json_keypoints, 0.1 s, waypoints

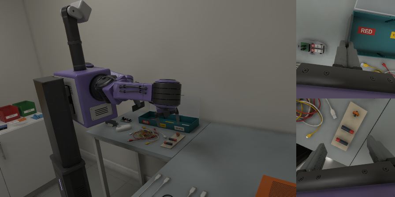R 381 -248 134, 24 16 -96, 76 -64 9, 94. L 503 188 133, 34 6 -94, 17 -99 0, 5. Base. Camera -335 -1012 573, 59 76 -26, 76 -64 -12
{"right": {"points": [352.1, -267.0, 248.5, 337.9, -211.2, 128.7, 424.6, -284.5, 138.6]}, "left": {"points": [462.8, 181.0, 245.4, 505.5, 175.6, 132.6, 501.2, 200.5, 132.7]}, "base": [0.0, 0.0, 0.000]}

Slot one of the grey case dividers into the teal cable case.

{"right": {"points": [351.4, -267.7, 247.7, 338.0, -211.4, 128.1, 424.7, -284.8, 138.2]}, "left": {"points": [484.6, 120.0, 243.8, 527.4, 116.0, 131.3, 524.6, 135.8, 131.3]}, "base": [-0.4, 0.0, 0.000]}
